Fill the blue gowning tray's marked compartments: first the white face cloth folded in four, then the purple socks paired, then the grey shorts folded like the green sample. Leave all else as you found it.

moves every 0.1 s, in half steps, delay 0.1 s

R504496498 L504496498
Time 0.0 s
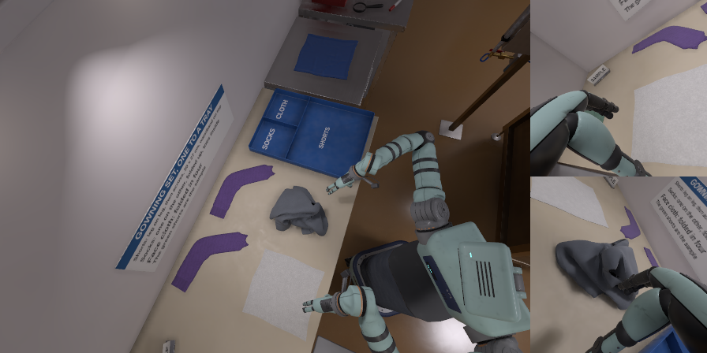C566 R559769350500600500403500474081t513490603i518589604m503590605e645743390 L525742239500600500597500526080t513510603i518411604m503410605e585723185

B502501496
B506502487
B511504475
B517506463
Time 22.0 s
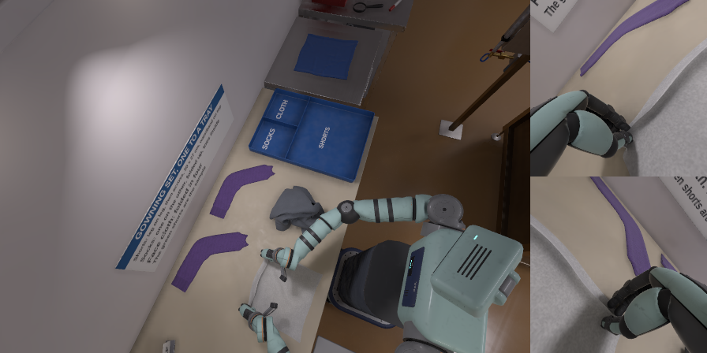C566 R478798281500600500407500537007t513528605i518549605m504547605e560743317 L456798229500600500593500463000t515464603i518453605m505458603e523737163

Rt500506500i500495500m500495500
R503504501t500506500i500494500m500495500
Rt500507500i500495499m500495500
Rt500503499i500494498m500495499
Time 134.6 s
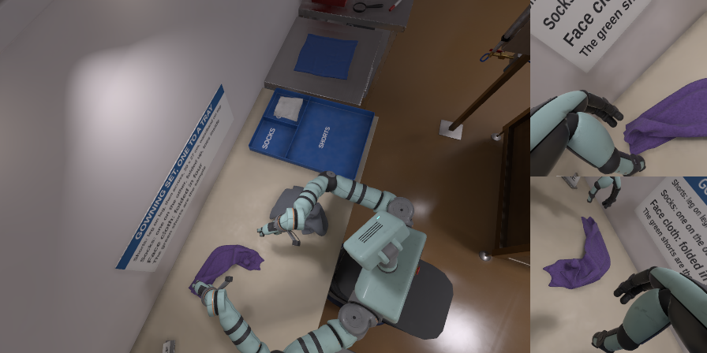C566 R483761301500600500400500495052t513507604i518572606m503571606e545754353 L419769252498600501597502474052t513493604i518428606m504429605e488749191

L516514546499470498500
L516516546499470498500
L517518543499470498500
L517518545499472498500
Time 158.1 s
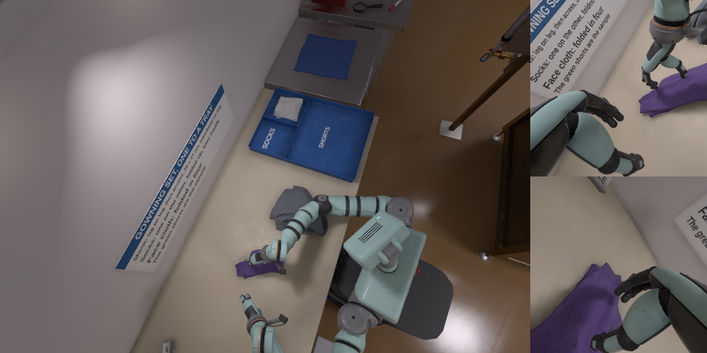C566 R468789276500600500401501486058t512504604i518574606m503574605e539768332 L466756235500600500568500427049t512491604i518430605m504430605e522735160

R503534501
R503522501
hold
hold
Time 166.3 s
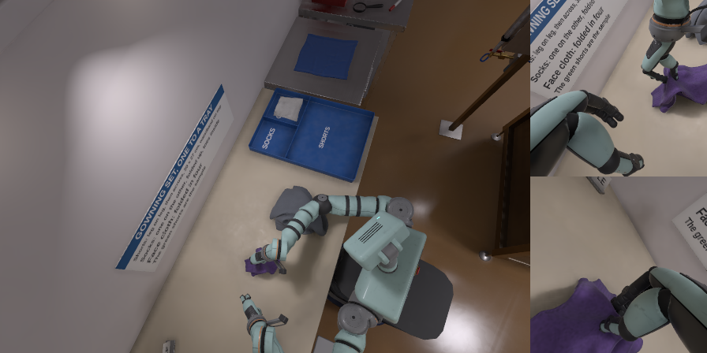C566 R468783276500600500401500486006t513523605i518540605m504541606e539763331 L467756235500600500568500427049t512491604i518430605m504430605e522735160

R503456505t507548473
R501458506
R501460506
R501460511500504500500t507548472
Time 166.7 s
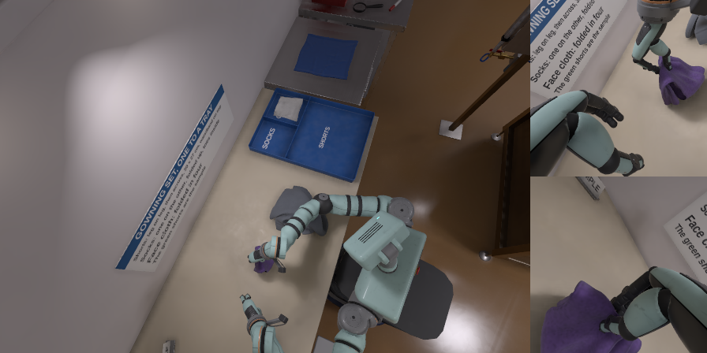C566 R468774277500600500401500486006t513523605i518540605m504541606e539758330 L467756235500600500568500427049t512491604i518430605m504430605e522735160

R499460516501506502500m502483489
R498462519501506502500
R499466521500504500500
R498470523500504500500
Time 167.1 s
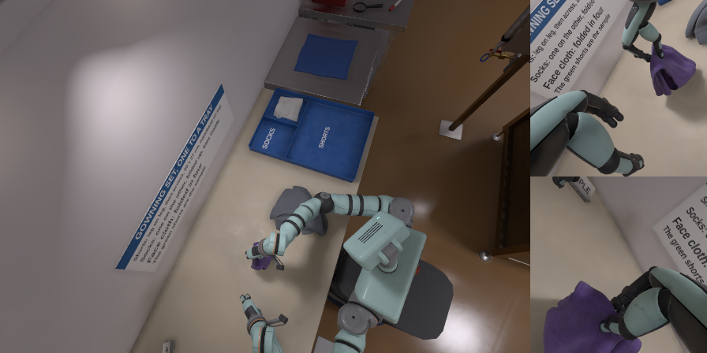C566 R467766281500600501401500490005t512523605i518541605m503541606e539753330 L467756235500600500568500427049t512491604i518430605m504430605e522735160

R496472520498504501500
R497478517498504501500
R501486511
R503492505
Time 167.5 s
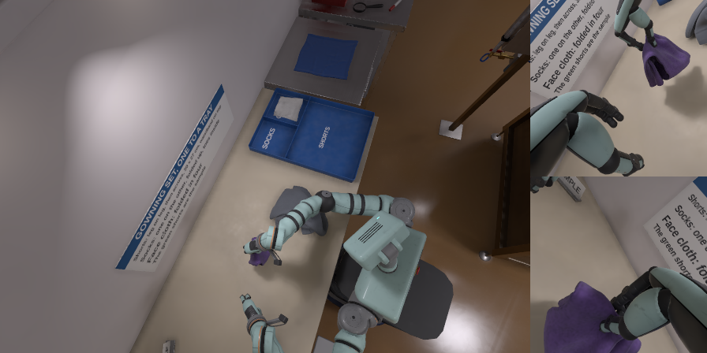C566 R465762285500600500400500492005t512523605i518540605m503541606e540750331 L467756235500600500568500427049t512491604i518430605m504430605e522735160

hold
hold
hold
hold
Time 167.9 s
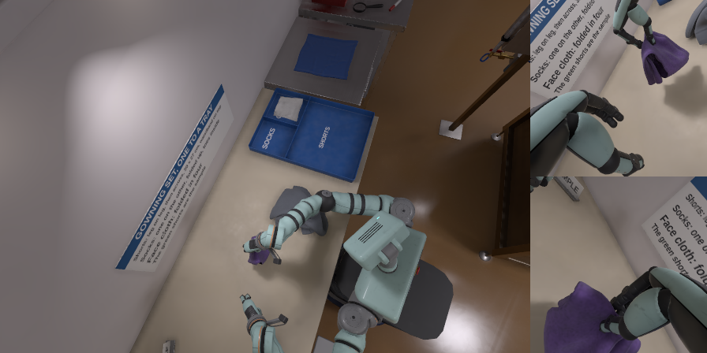C566 R465761285500600500400500492005t512523605i518541605m503541606e540750331 L466756235500600500568500427049t512491604i518430605m504430605e522735160

hold
hold
hold
hold
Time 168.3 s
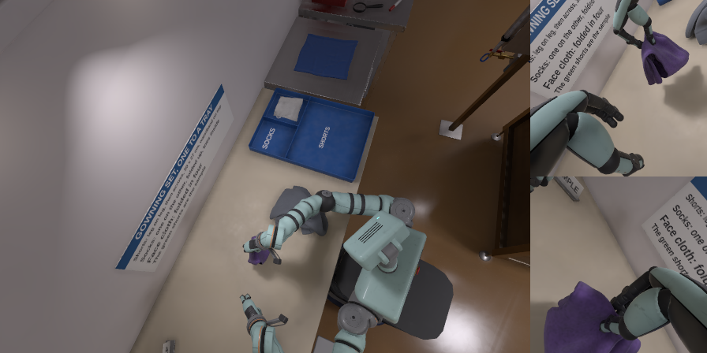C566 R465761285500600500400500492005t512523605i518541605m503541606e540750331 L467756235500600500568500427049t512491604i518430605m504430605e522735160

hold
hold
hold
hold
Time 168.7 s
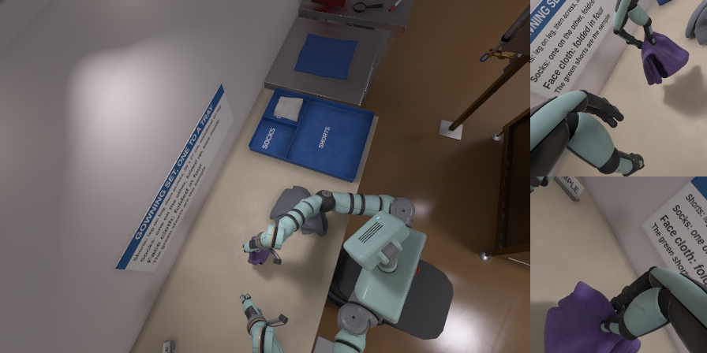C566 R465761285500600500400500492005t512523605i518541605m503541606e540750331 L467756235500600500568500427049t512491604i518430605m504430605e522735160

hold
hold
R505488515500504500500
R506478530500508500500
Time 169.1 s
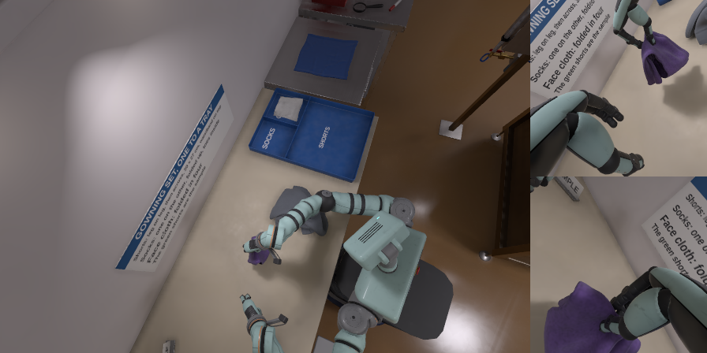C566 R465761285500600500400500493005t512523605i518541605m503541606e540749331 L466756235500600500568500427049t512491604i518430605m504430605e522735160

R508470543500510500500
R506464553500512500500
R507460561502514499500
R511460568500516500500
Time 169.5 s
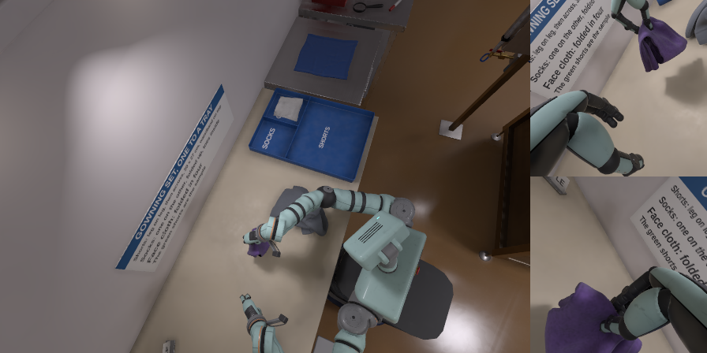C566 R466755296500600500400500501005t512523605i518540605m503541606e541746336 L467756235500600500568500427049t512491604i518430605m504430605e522735160

R513460572501516502500
R514464571500516500500
R518468569502518499500
R520474568502518499500
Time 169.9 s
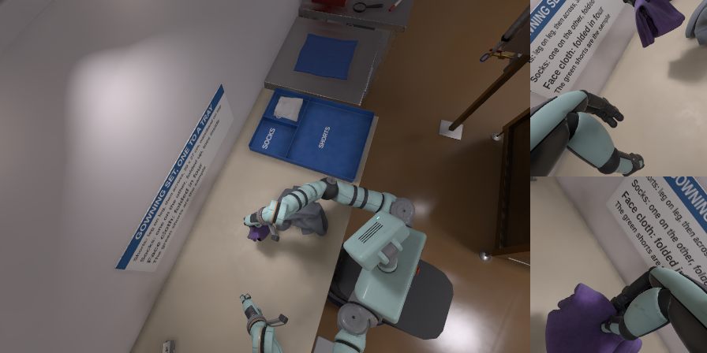C566 R468747311500600500401500514005t511523605i518540605m503541606e544742344 L467756235500600500568500427049t512491604i518430605m504430605e522735160

R523482566500516500500
R526488567500514500500
R529492568502514499500i495472481
R531496567500514500500
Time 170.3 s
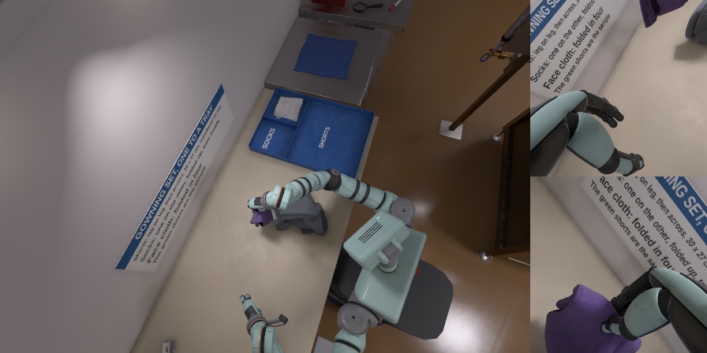C566 R473744326500600500403500525005t511523605i518540605m503541606e548742355 L466756235500600500568500427049t512491604i518430605m504430605e522735160

R532496567500512500500
R532498567500512500500t509548472
R532496567500512500500
R535496567501512497500
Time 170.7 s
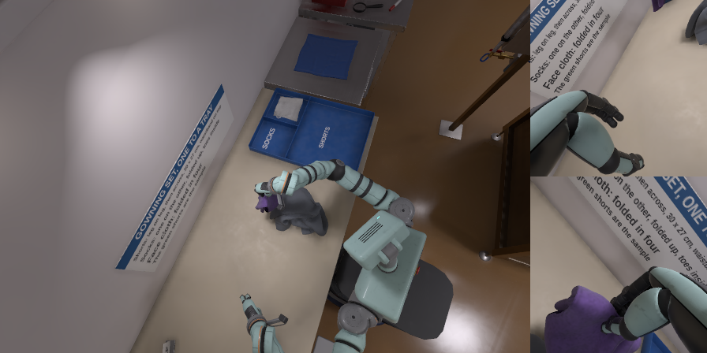C566 R479744341499600500406499534005t510523605i518540605m503541606e555743366 L467756235500600500568500427049t512491604i518430605m504430605e522735160

R535496567501512497500
R536496569500514500500
R539496568500514500500
R541496567500512500500
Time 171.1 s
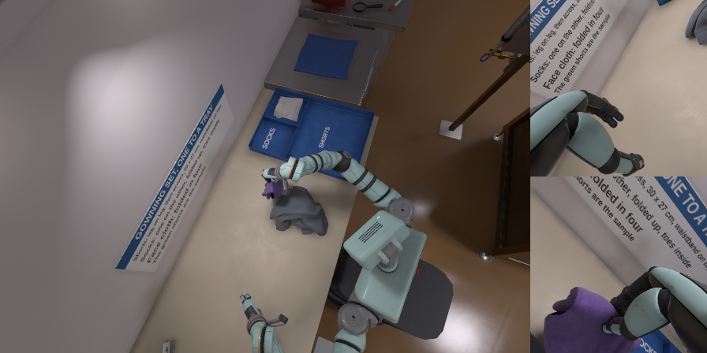C566 R486744356500600501410499543005t509523605i518540605m503541607e563743375 L466756235500600500568500427049t512491604i518430605m504430605e522735160

R541496567500512500500
R542496568499512498500e532512529
R541496562499512498500
R540498554500510500500
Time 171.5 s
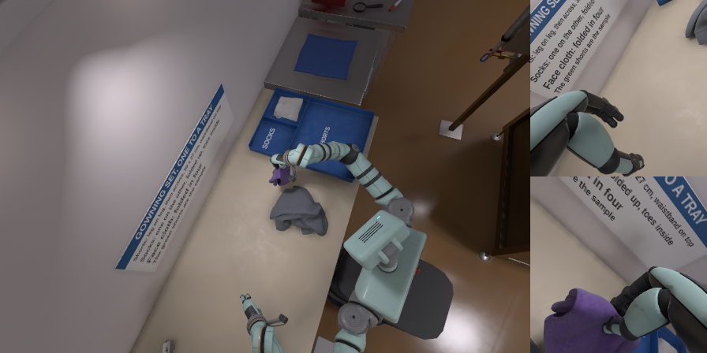C566 R495744371500600500414500551005t509523605i518539605m503542607e571745382 L466755235500600500568501427049t512491604i518430605m504430605e522735160

R533498544502508499500
R525496532502506499500
R515496517500504500500
hold
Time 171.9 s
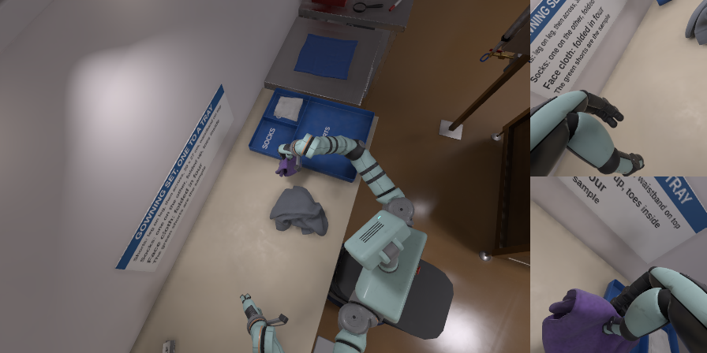C566 R501744380500600501417499556005t508523605i518539605m503542607e577745386 L467756235500600500568500427049t512491604i518430605m504430605e522735160

hold
hold
hold
hold
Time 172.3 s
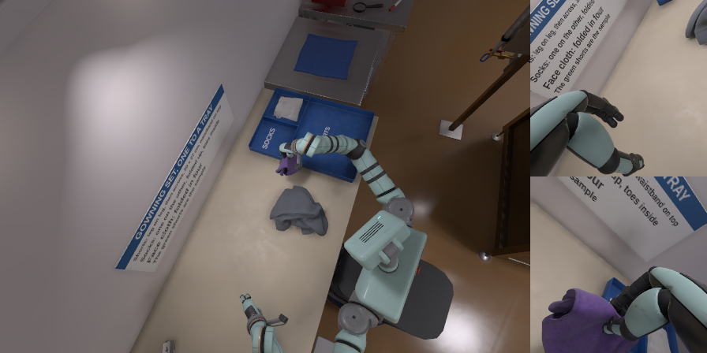C566 R501744380500600500417500556005t508523605i518539605m503542607e577745386 L467756235500600500568500427049t512491604i518430605m504430605e522735160

hold
hold
B500499501
B500497502
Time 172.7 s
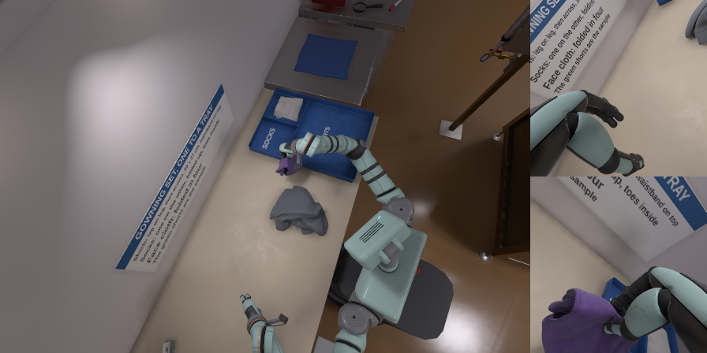C566 R501744380500600500417500556005t508523605i518539605m503542607e577745386 L467756235500600500568500427049t512491604i518430605m504430605e522735160

B500495503
B500494503
B500493504
B500492505
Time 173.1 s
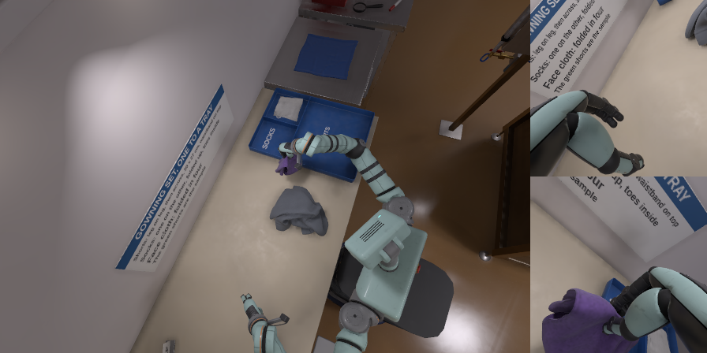C566 R501744381500600500417500555005t508523605i518539605m503542607e577745388 L468756236500600500569500427049t512491604i518430605m504430605e524735161

B500492505
B500491505
B500490505
B500490505
